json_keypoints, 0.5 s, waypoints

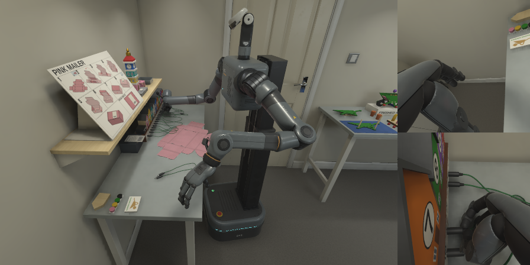R 528 -568 22, 50 -2 -86, -54 -79 -29, 0, tips 16 45 104, 25 59 109, 6 45 64, -14 43 56. L 380 526 176, 0 0 -100, -88 -47 0, 96, tips 17 13 122, 29 -106 123, 6 -107 125, -18 -107 121. Base. Camera 442 1037 743, -13 -85 -51, -99 15 0
{"right": {"points": [467.7, -565.3, 126.1, 533.4, -559.9, 25.3, 522.7, -575.7, 19.4], "thumb": [15.7, 45.2, 104.4], "index": [25.0, 59.0, 109.4], "middle": [5.6, 44.8, 63.6], "ring": [-13.6, 42.9, 56.5]}, "left": {"points": [380.3, 525.2, 295.9, 329.1, 498.5, 175.8, 431.7, 552.6, 176.0], "thumb": [16.9, 12.6, 122.0], "index": [29.1, -106.0, 123.5], "middle": [5.6, -106.9, 124.6], "ring": [-18.0, -107.0, 121.0]}, "base": [0.0, 0.0, 0.000]}

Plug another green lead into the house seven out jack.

{"right": {"points": [464.6, -565.7, 125.1, 531.2, -559.6, 25.0, 520.4, -576.4, 18.9], "thumb": [22.7, 66.0, 89.4], "index": [23.0, 31.0, 87.4], "middle": [5.6, 44.9, 63.6], "ring": [-13.5, 43.2, 56.5]}, "left": {"points": [384.7, 525.1, 294.9, 333.0, 498.5, 175.0, 435.6, 552.6, 174.9]}, "base": [0.6, 0.0, 0.005]}
